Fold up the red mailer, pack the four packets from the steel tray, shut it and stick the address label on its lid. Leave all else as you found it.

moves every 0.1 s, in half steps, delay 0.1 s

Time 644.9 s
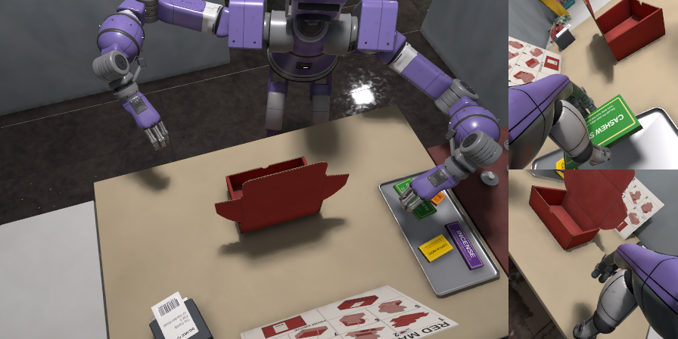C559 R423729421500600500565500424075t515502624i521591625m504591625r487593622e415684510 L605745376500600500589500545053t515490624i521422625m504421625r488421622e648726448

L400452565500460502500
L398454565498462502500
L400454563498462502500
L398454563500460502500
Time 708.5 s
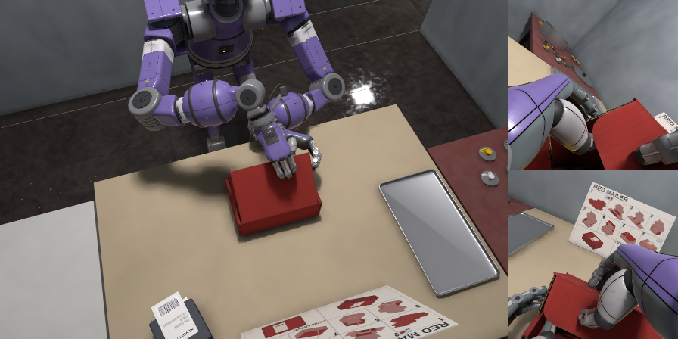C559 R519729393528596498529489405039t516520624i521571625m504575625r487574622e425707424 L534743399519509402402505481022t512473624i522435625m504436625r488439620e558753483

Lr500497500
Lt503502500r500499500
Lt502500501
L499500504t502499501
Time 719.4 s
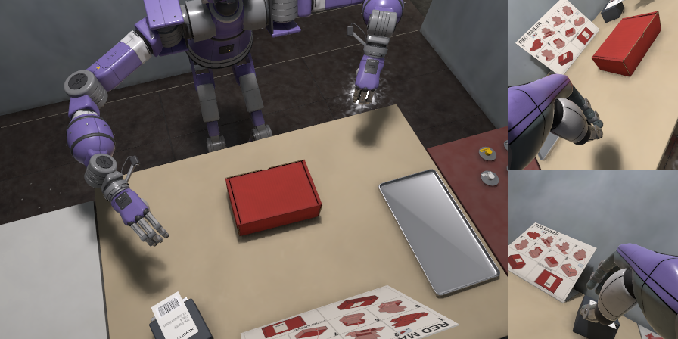C559 R436730344554573458538434435025t515527625i521567625m504567625r488567622e373711447 L575729452500600500525500597000t515460625i521449626m504450626r488449622e597700545

R500500500 Lt501496499i500503499m500501500
Li500503499
Lt501497499
hold
B507496501
B518488502
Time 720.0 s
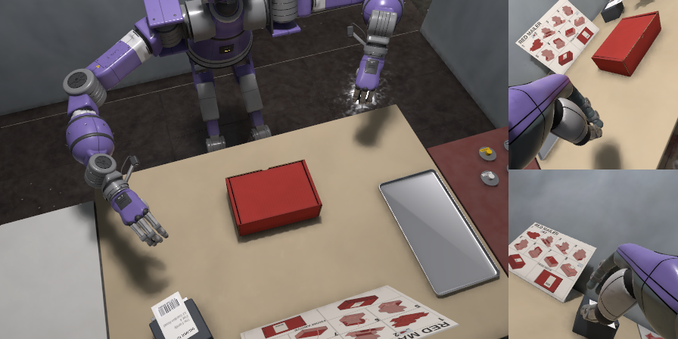C559 R436730344554573458538434435025t515527625i521567625m504567625r488567622e373711447 L575729452500600500525500597000t515459624i521449625m504451625r488449622e597700545

B531479504
Lt500497499i500503499 B539473505
B540473506
B536476505
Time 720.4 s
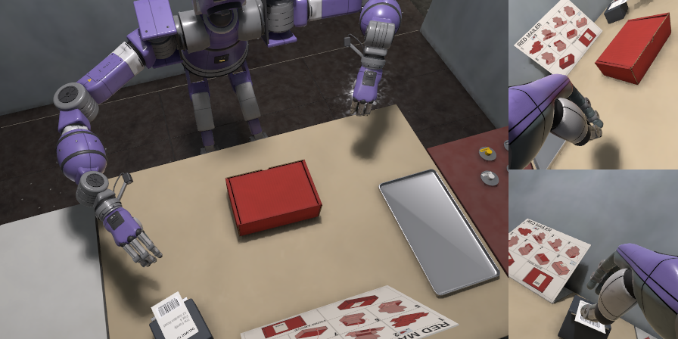C559 R433730328555573458538434435025t515527625i521567625m504567625r488567622e370711434 L571729438500600500524500597000t515459624i522449625m504451625r488449622e593700534

B525483504
Lt501496499i499503499 B511493501
hold
hold
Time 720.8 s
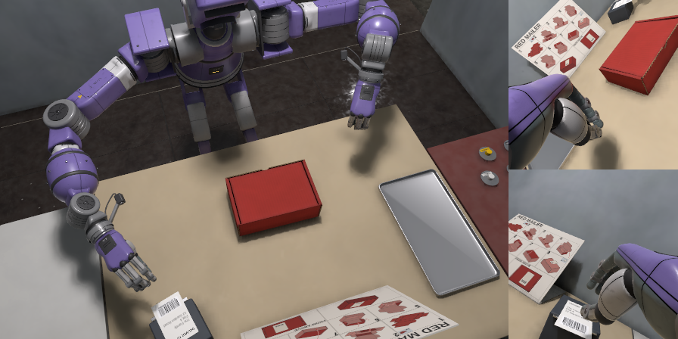C559 R432730317555573459539434435025t515527625i521567625m504567625r488567622e367711420 L568729428500600500523500597000t515459624i521449626m504451625r488449622e588700522

hold
hold
hold
hold
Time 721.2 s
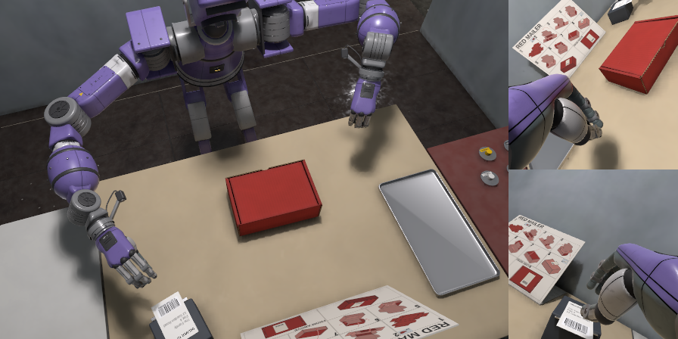C559 R432730318555573459539434436025t515527625i521567625m504567625r488567622e367711421 L569729429500600500523500597000t515459624i521449626m504451625r488449622e589700523

hold
hold
R505538491 Lt501497499i500503499
R509574482
R513598477e539576486
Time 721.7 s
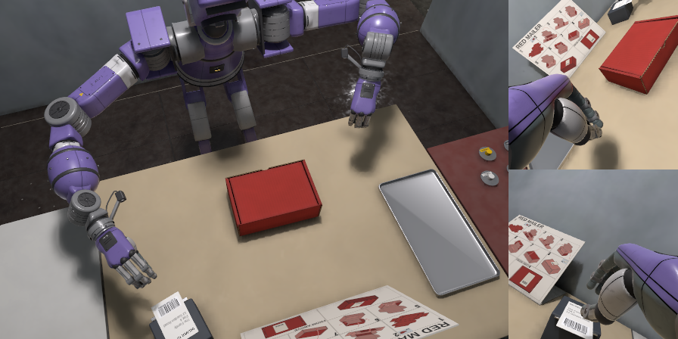C559 R432731318555573459539434436025t515527625i521567625m504567625r488567622e368712420 L569729429500600500523500597000t515459624i521449626m504451625r488449622e589700523

R511592476e546574486
R514572473 Li499503499
R521544464
R524520461
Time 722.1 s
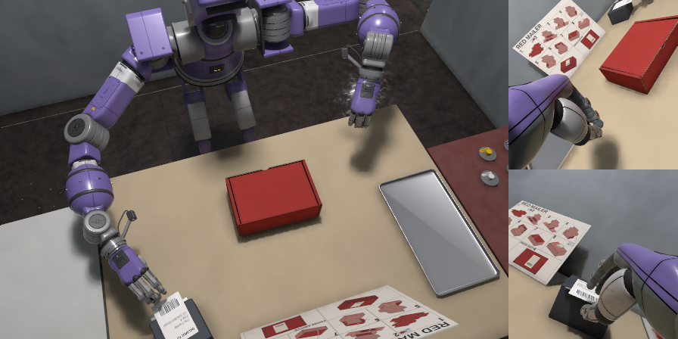C559 R435750313555573459539434436025t515527625i521567625m504567625r488567622e377726417 L569729429500600500523500597000t515459624i521449626m504451625r488449622e589699523

R524508461t500504500i500498500m500498500r500497500
R514500475t500506500i500495500m500495500r500495500
R505498491r500495500
R500496500t500505500i500495500m501500500r500499500
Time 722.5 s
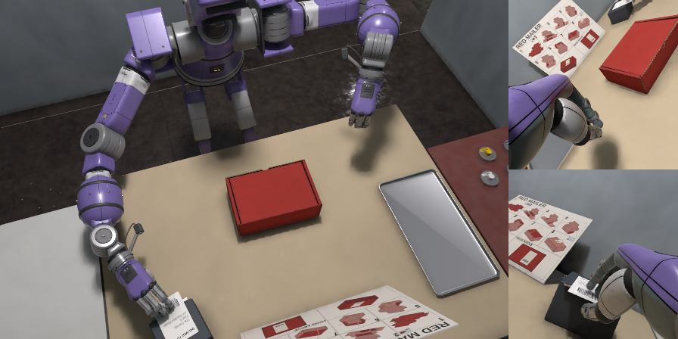C559 R440752306555573459539434436020t515530625i521565625m504565625r488565622e388727411 L569729429500600500523500597000t515459624i521449626m504451625r488449622e589699523

R500496500t500505500i500495500m500502500r500501500
Rt500505500i500495500m500502500
Rt500505500i500495500
Rt500505500i500495500
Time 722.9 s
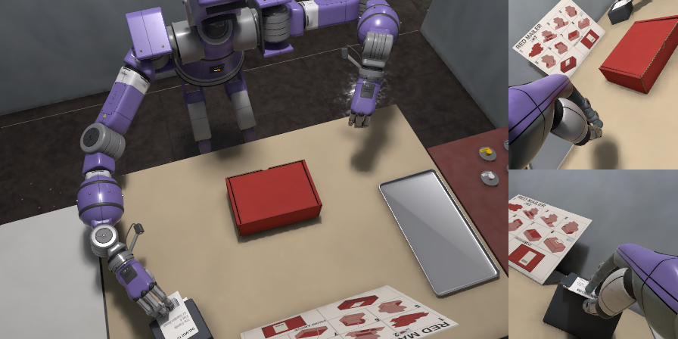C559 R439752306555573459539434436011t515536625i521559625m504565625r488564622e387727411 L569729429500600500523500597000t515459624i521449626m504451625r488449622e589699523

Rt500506500i500499500
Rt500505498i499497499m500499500r500499500
Rt501512495i499492497m500496499r500498499
Rt502517492i499486495m500494498r500497499
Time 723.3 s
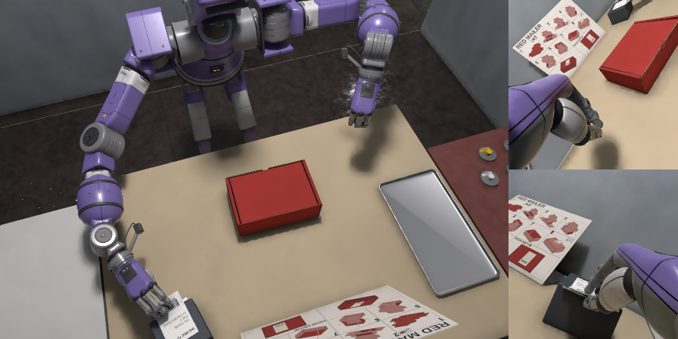C559 R439751306555573459539434436007t515540625i521558626m504565625r488564622e387727411 L569729429500600500523500597000t515459624i521449626m504451625r488449622e589699523

Rt502517493i499485494r500497499
Ri499484493m500496498
Rt501514494m500497499
Ri499484493
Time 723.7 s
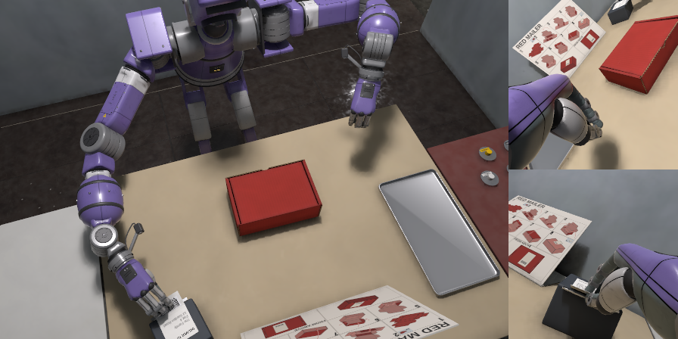C559 R440751306555572459539434436000t515545623i521557626m504561624r488561621e387727411 L569729429500600500523500597000t515459624i521449626m504451625r488449622e589699523

Rr500499500
R498504501
R496496507500500500500
R492486512498500499500
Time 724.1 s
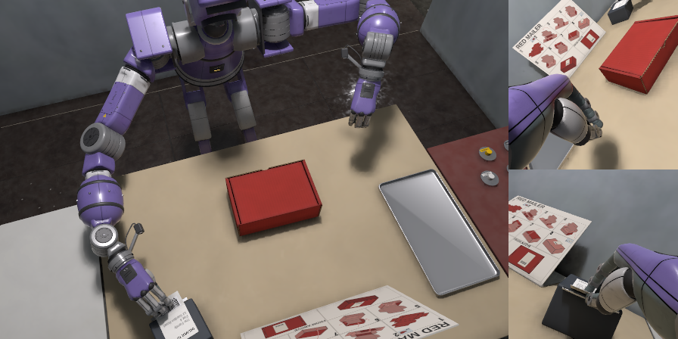C559 R440751306555572458538434436000t515545623i521557626m504560624r488561621e387727411 L569729429500600500523500597000t515459624i521449626m504451625r488449622e589699523

R488476519497498497500 Lt500497499
R486468521497500497500t502509496i499488495r500499500
R488460521496500499500t502506498i499491497m500498499
R488452521
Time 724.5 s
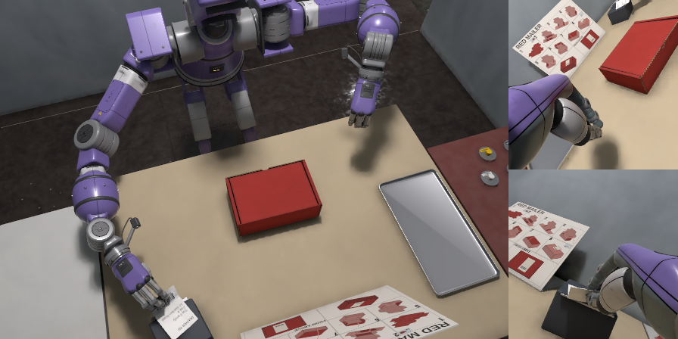C559 R437746309556571457537432437000t514546622i521554625m504560624r488560621e381726414 L569729429500600500523500597000t514459624i521449626m504451625r488449622e589699523

R488444521
R488438521t503509497r500499500e463456514 Lt501497499
R488424521502498501500e463442512
R488412519504500501500
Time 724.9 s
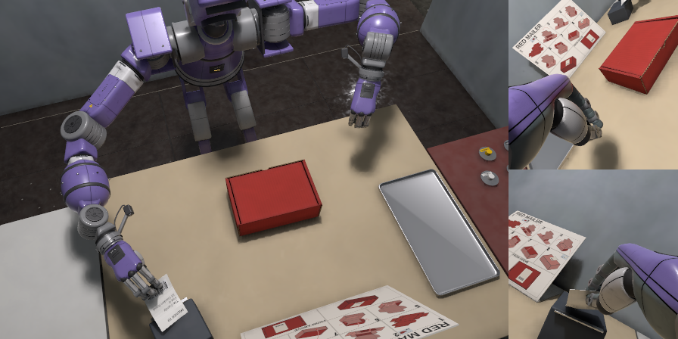C559 R435736313556570456538431438000t514544623i521553625m504560624r488559621e373720417 L569729429500600500523500597000t514459624i521449626m504451625r488449622e589699523

R491404518506500502500t503511496i499490496m500498499r500499500
R491412516505500504500t503508497i499491496
R493442510t503509496
R497480503502500501500t503510496i499490496m500497499r500499500
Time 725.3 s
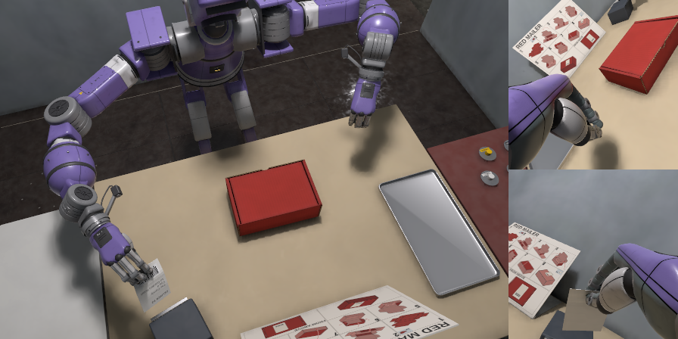C559 R433717317555572458539434436000t514545623i521554625m504560624r488558621e368707419 L569729429500600500523500597000t514459624i521449626m504451625r488449622e589700523

hold
hold
B499501500
B492505499
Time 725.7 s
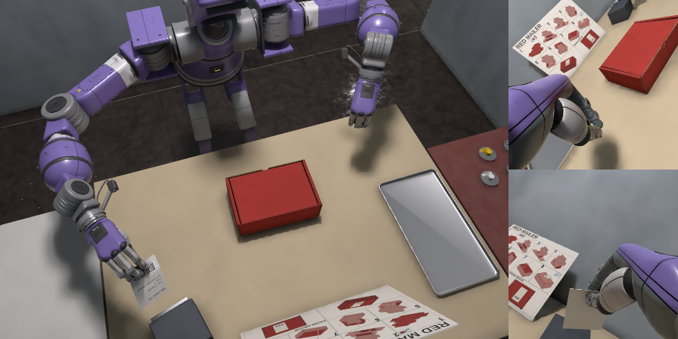C559 R432715317555573459539434435000t514544623i520553625m504560624r488557621e368706419 L569729429500600500523500597000t514459624i521449626m504451625r488449622e589700523

B481513498
B469521497
B462527496
B461528496
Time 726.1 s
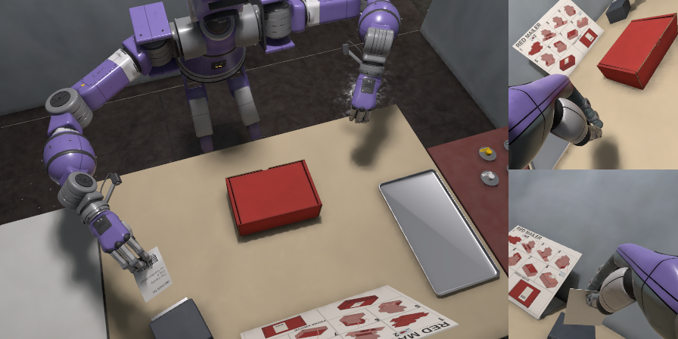C559 R434715325555573459538434435000t514544623i520553625m504560624r488557621e370706428 L571729436500600500523500597000t515459624i521449626m504451625r488449622e591700530

B467524497
B477516498
hold
hold
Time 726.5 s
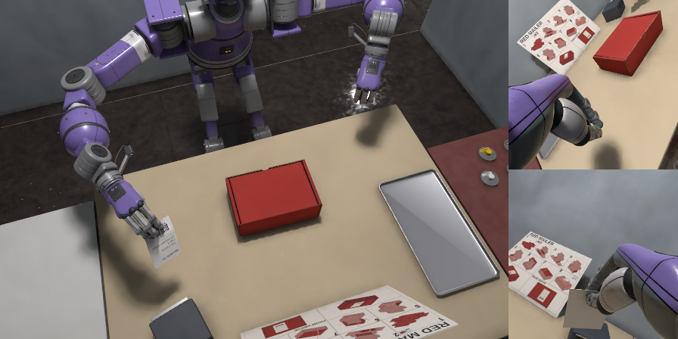C559 R438714343554573458538434435000t514544623i520553625m504560624r488557621e375706445 L576729452500600500524500597000t514459624i521449626m504451625r488449622e597700545

R498506493t504510497r500499500 Lt501496499
hold
hold
hold
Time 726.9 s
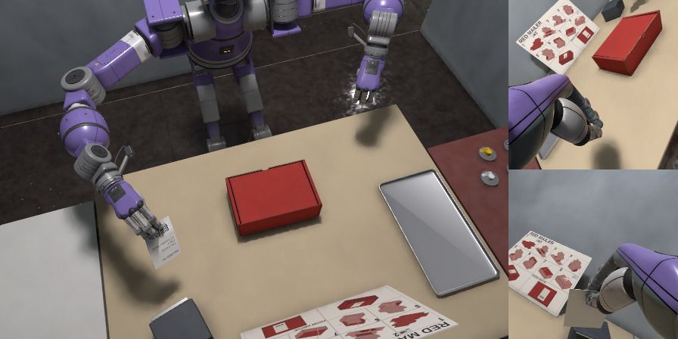C559 R437715342554573458538434435000t514544623i520553625m504560624r488557621e374706445 L576729451500600500524500597000t515459624i521449626m504451625r488449622e597700545

Ri500489495m500496498r500499500 Lt501497499
Rt504508497i500490496
hold
Rm501497499
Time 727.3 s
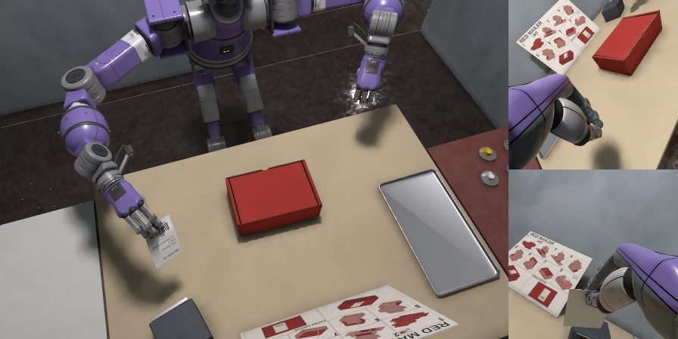C559 R438715342554573458538434435000t514544623i521553625m504559623r488556621e374706445 L576729452500600500524500597000t515459624i521449626m504451625r488449622e597700545

hold
R518500511500502500500 L496500493499500502500
R543500531498506499500 L489498480496502505500
R561498544496508499500 L485498471496504507500
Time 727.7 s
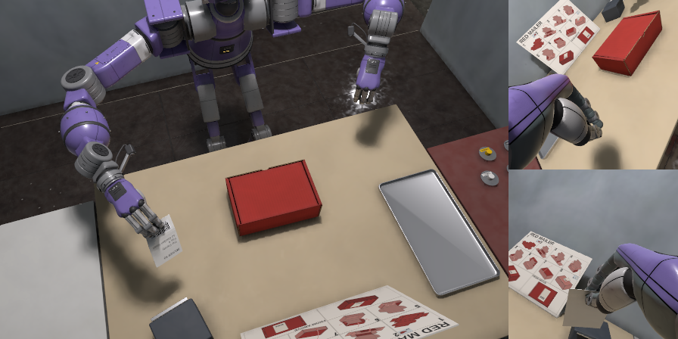C559 R439715343554573458537434434000t515544623i521553625m504559624r488556621e374705445 L576729451500600500524500597000t515459624i521449626m504451625r488449622e597700545

R553498540496506499500t503510496i499490496r500499500 L486498475496502505500
R539498532t504513495i499488495m500496498 L490498483499502504500
R529502524499502498500t504514494i499487495r500498500e497480503 L491498487497502503500
R527502522t503509497i499490496m500497499r500499500e499500502 L493500488497502503500
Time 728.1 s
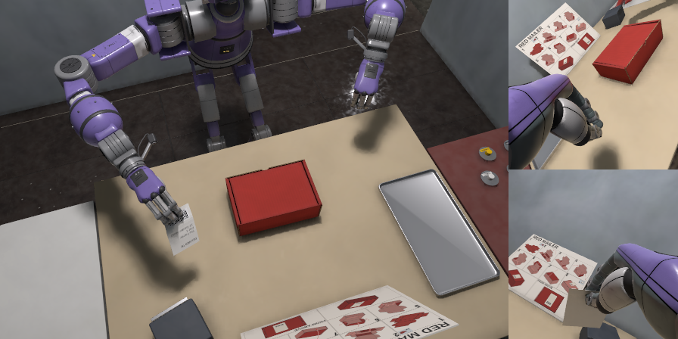C559 R449714351552572454534433435000t515544623i522553625m504559624r488555621e371698448 L573729447496600498526503597000t515459624i521449626m504451625r488449622e598699541

R530500521498502499500t503508497i498491496e500520500 L493500488499500504500
R528500520498504499500r500499500e501530498 L494500486499500504500
R533500524498504499500t503509497 L492500483497502503500
R555500540496506499500 L487496473496504505500
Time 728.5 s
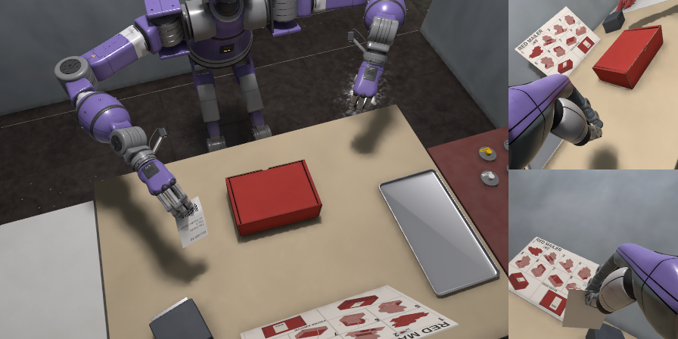C559 R455715355552570452533431435000t515544623i521553625m504559624r488554621e371701448 L571729444493600497527505596000t515459624i521449626m504451625r488449622e598698539

R579498559495510496500 L479494463495504509500
R588500564495512496500t504510496r500499500 L476498458495504511500
R593498567493512496500t504512495i499489495m500497498 L477498456493504511500
R592498567492510498500t504514495i499488495m500496498r500498499 L477498456493504511500
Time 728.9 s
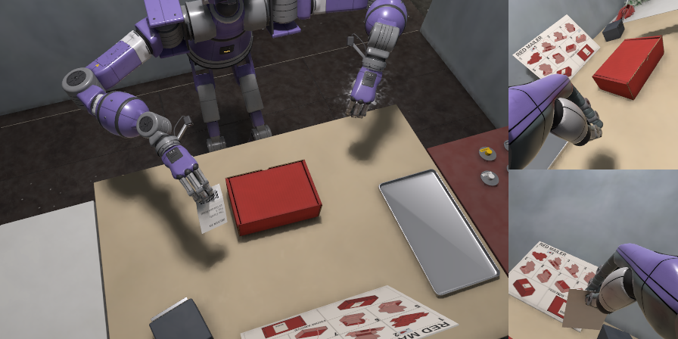C559 R469714365550568447527429435000t515544623i521553625m504559624r488553621e374710446 L567728437487599494529509595000t515459624i521449626m504451625r488449622e599698533

R593498569494510498500t504515494i499487495 L474498458493504511500
R593498569494510498500e577532455 L476496458495504511500
R593502569492510498500e587532456 L478496459495504511500
R584514563490510497500e589538464 L480498461493504511500
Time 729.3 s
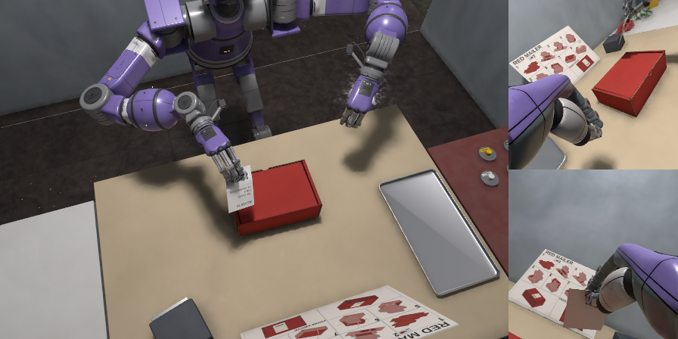C559 R488714380547565440521426437000t515544623i522553625m504558623r487552620e387718437 L562727428480597490531516594000t515459624i521449626m504451625r488449622e599697525

R569528556488510497500e579550478 L482500466493504509500
R543550541483506495500e546556500 L489500478
R515558521481502495500t504512496i498489495e510554517 L494500492499500502500
R502542509487500496500t503510497i498490496m500497499r500501501e498534516
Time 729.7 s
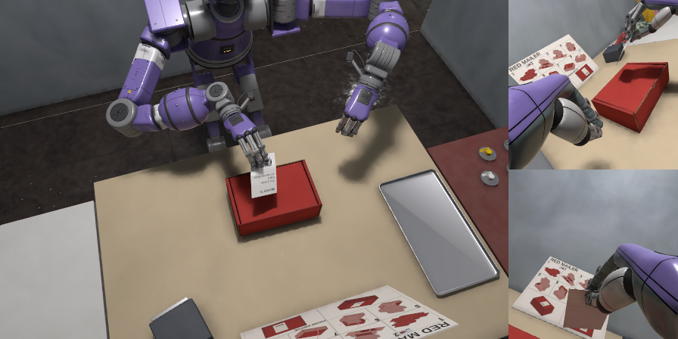C559 R502719391545558432515420442000t515544623i522553625m504558623r487551620e402727433 L559727421474596488532521592000t515459624i521449626m504451625r488449622e598697519

Rt503509497
R500502500
Rr500499500
hold
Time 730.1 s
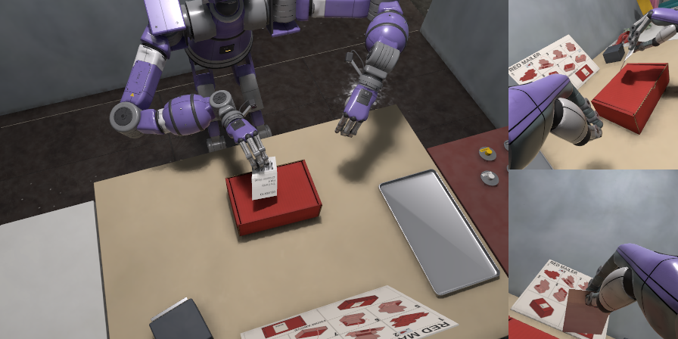C559 R502724392546552428513416447000t515544624i521553625m504558624r487553621e401732435 L558727421474596488532521592000t515459624i521449626m504451625r488449622e598697519

hold
hold
R498500499
hold
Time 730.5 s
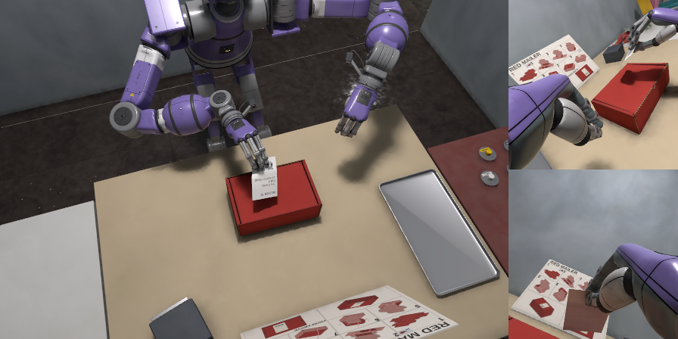C559 R502724392546553428514416447000t514544624i521553625m504558624r487552621e401732435 L558727421474596488532521592000t515459624i521449626m504451625r488449622e598697519

hold
hold
R500506500501502496500 L482502476500506494500
R500512500502502492500 L461504454499514489500
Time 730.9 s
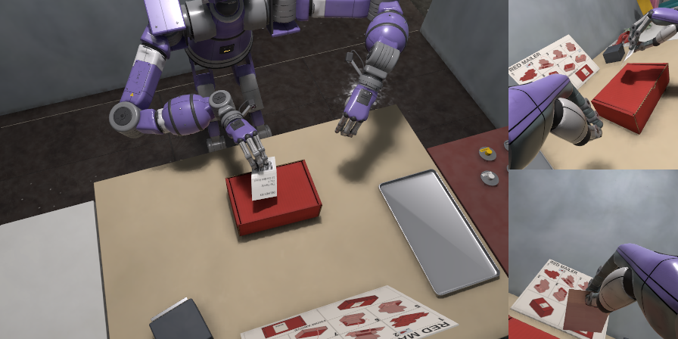C559 R502724392546553428513416447000t514544624i521553625m504558624r487552621e401732435 L558727420474596488532521592000t515459624i521449626m504451625r488449622e598697519

R501518498503502490500 L449506442500518485500e484484421
R501518498503504490500 L451506443500518485500e478482423
R502516501501504488500 L451504445500516485500
R502516501501502488500 L451506445500516485500
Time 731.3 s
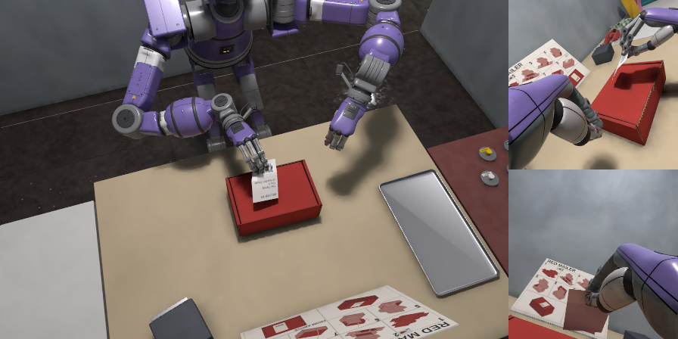C559 R502727392547551428506417445000t514544624i521553625m504558624r487551621e402735436 L548728409482598491546517587000t515459624i521449626m504451625r488449622e595694505

R502518501503502490500 L453506445500516485500
R500518500503504490500 L453506445498518485500
R501516498503504490500 L453506445498516485500
R502516499503502490500 L451506445500516485500e451488430
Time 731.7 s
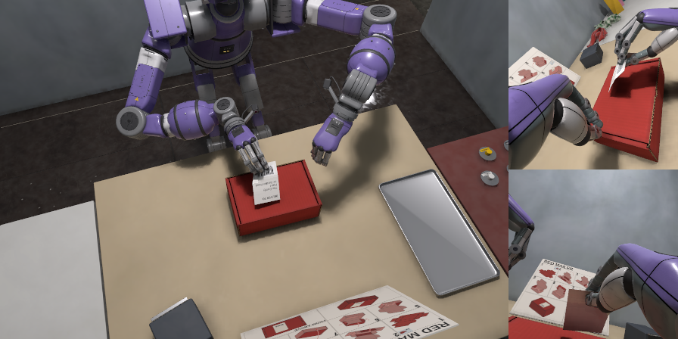C559 R502731392550548428499417444000t514544624i521553625m504558624r487551621e403739438 L539729397491599492557511581000t515459624i521449626m504451625r488449622e588693489

R502516501503502490500 L453506445500516485500e448486434
R500518500503504490500 L451504443497518487500
R500518500503504488500 L451506445498516485500
R500518500503502490500e504510507 L452508447499516487500
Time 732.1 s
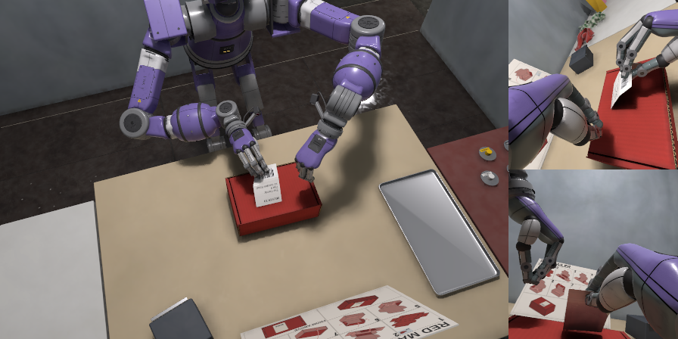C559 R502734391551546428492419442000t514544624i521553625m504558624r487551621e404743440 L529731386500600493568505573000t515459624i521449626m504451625r488449622e577691475

R499522502502502492500e502508507 L452514458499512489500
R499526502 L451520466500508494500
R501530504 L454528477499504496500
R501532504501500498500 L459530484
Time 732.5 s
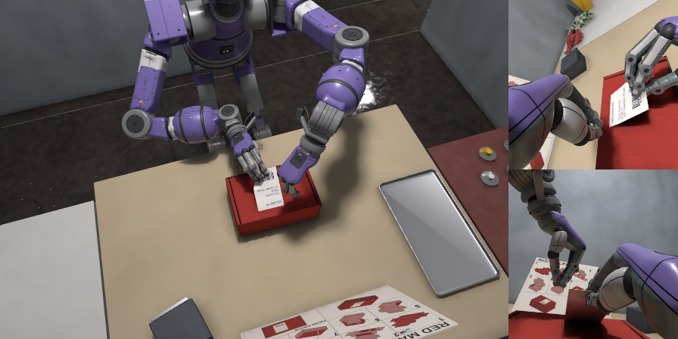C559 R502739392553544427487420442000t514544624i521553625m504558624r487551621e405745442 L520734377506600493573500568000t515459624i521449626m504451625r488449622e564691464

R498534506 L458530488
R498530506 L461528491
R499520504 L472520494
hold
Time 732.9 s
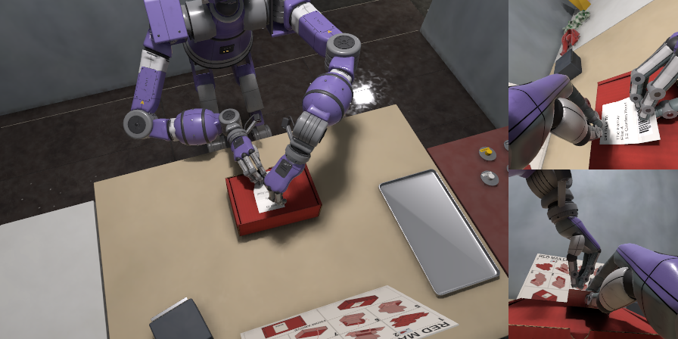C559 R502745393553544428486420441000t515544624i521553625m504558624r487552621e404749444 L511740375507599493574500568000t515459624i521449626m504451625r488449622e558694460

Rt504511496i500489495r500498499
Rt504513495i499488495m500497498
Rt504516493i499487494m500496498 L500504500
Rr501498499 L499518504
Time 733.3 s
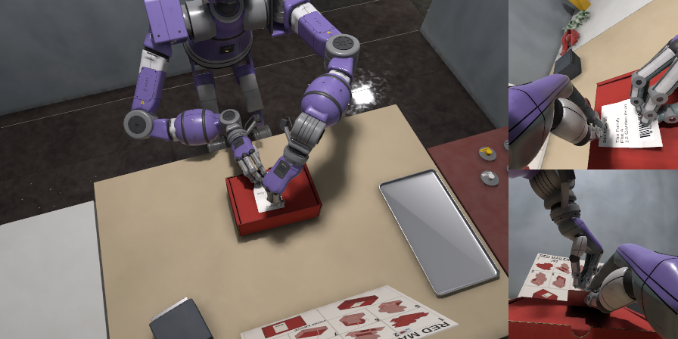C559 R502745393553544428486420441000t515544624i521553625m504559623r487552621e405749445 L511740375507599492574500568000t515459624i521449626m504451625r488449622e558694460

L498534508e509510505
Rt504515494 L496538507e506510502
L497532503e504512501
Re499494496 L499526502e502510501
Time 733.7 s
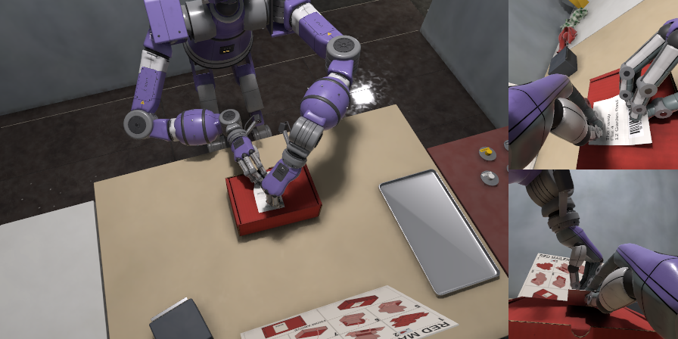C559 R502745393553544428487420441000t515544624i522553625m504559623r488552621e404749445 L510746376507599492574500568000t515459624i521449626m504451625r488449622e559696460

Rt503511496i498490496m500497499 L502522501
Rt501504499i499497499m500499500r500499500 L502514501i500502499
Rt500499500i500501500m500501500r500501500 L502514501
Ri501501500m500501500r500502500 Lt502489496i500506498m501502499
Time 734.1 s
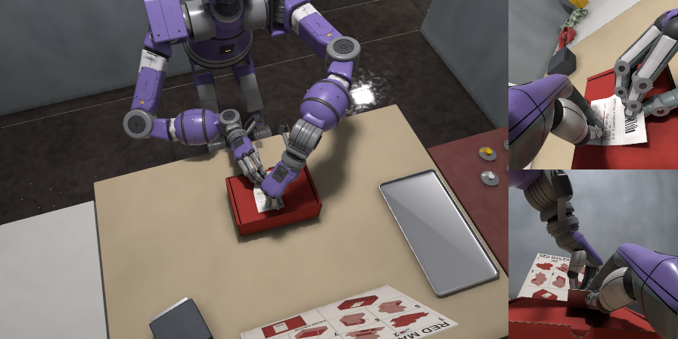C559 R502745393553544428486420441000t515544624i521554626m504559624r488552621e404748444 L510748376506599492574501568000t514460624i521450625m504451625r488449622e559697460

Rt500498500i501501500m500502500r500502500 Lt503480492i499511495m501504497
Rt500497500i500502500m500503500r500503500 Lt503478491i499513495m501505497
Rt500491500i500508500m500506500r500507500 Lt503479491
Rt500485501i499509500m500508501r500509500 L501514502
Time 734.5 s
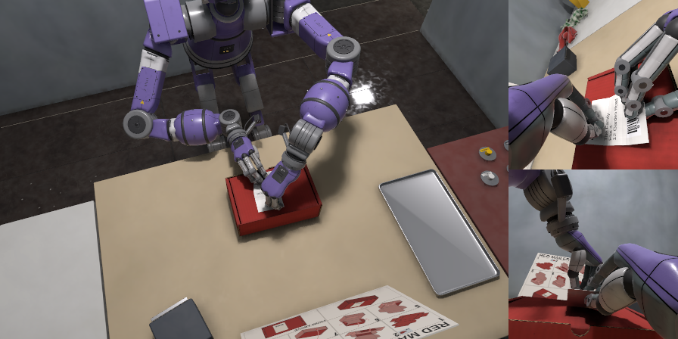C559 R502746393553544428486420441002t515542624i522556626m504562624r488555621e404748444 L510748376506599492573501568000t515456623i524452625m505451624r488449622e559697460

Rt500484500m500505501r500508500 Lt502486494i496507496m500504498
Rt501487500 Li495505497
Rt501492500m500498501
Rt502496500m500497500 Lt504482492i497509496m500506497
